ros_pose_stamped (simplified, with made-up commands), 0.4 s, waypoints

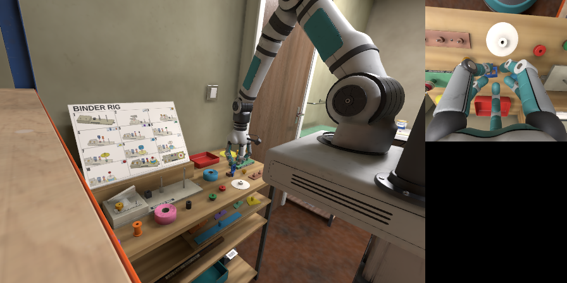R 483 -104 100, 0 1 -100, 77 63 0, 33, tips 0 -24 147, 23 -7 147, 14 20 146, -15 20 147, -24 -7 146. Base. Camera -32 563 458, 68 -66 -31, -68 -73 7
pose: {position: {x: 0.4831, y: -0.1040, z: 0.0996}, orientation: {x: -0.428, y: -0.904, z: -0.002, w: 0.004}}
gripper: {position: 0.0328}
thumb: {thumb_x: 0.0000, thumb_y: -0.0241, thumb_z: 0.1470}
index: {index_x: 0.0229, index_y: -0.0074, index_z: 0.1467}
middle: {middle_x: 0.0143, middle_y: 0.0201, middle_z: 0.1464}
ring: {ring_x: -0.0147, ring_y: 0.0196, ring_z: 0.1468}
little: {little_x: -0.0236, little_y: -0.0072, little_z: 0.1463}
base: {forward: 0.0000, left: 0.0000, turn_left: 0.000}

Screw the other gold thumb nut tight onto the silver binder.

pose: {position: {x: 0.4889, y: -0.1849, z: 0.0750}, orientation: {x: -0.283, y: -0.959, z: 0.001, w: -0.001}}
gripper: {position: 0.0325}
thumb: {thumb_x: 0.0000, thumb_y: -0.0238, thumb_z: 0.1461}
index: {index_x: 0.0228, index_y: -0.0072, index_z: 0.1467}
middle: {middle_x: 0.0145, middle_y: 0.0199, middle_z: 0.1467}
ring: {ring_x: -0.0139, ring_y: 0.0196, ring_z: 0.1468}
little: {little_x: -0.0228, little_y: -0.0073, little_z: 0.1463}
base: {forward: -0.0001, left: 0.0004, turn_left: 0.000}
